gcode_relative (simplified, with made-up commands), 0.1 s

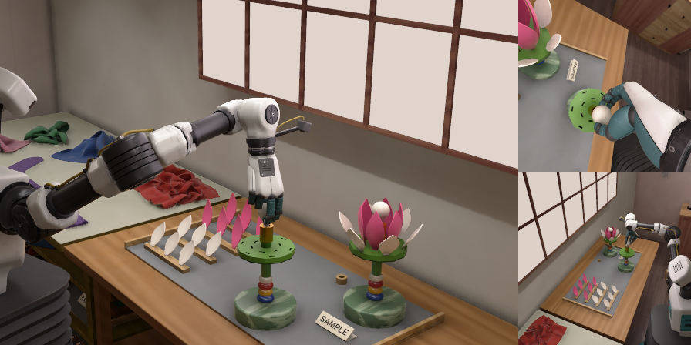R 381 -582 278, 26 32 -91, -57 -71 -41, 33, tips 15 22 124, 24 70 126, 6 70 125, -10 42 56, -22 41 51. Base. Camera -904 -1472 915, 77 55 -33, 58 -81 1

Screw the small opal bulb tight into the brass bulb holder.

G91 G1 X0.0 Y0.2 Z-1.0 A0.0 B-0.1 C-11.5 S17.7
M100 (thumb) -1.0 -1.3 0.1
M100 (middle) 0.0 1.0 0.0
